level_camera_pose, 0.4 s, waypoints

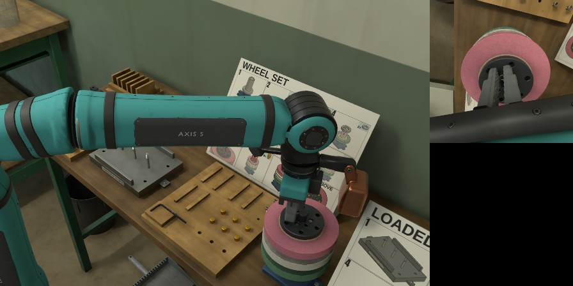R 152 637 573, 0 100 0, 30 0 95, 9. Base. Camera 1644, 0 62 78, 100 0 0
R538659393500600500530500595009 B500500500

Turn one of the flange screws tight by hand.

R539659394500600500572500570019
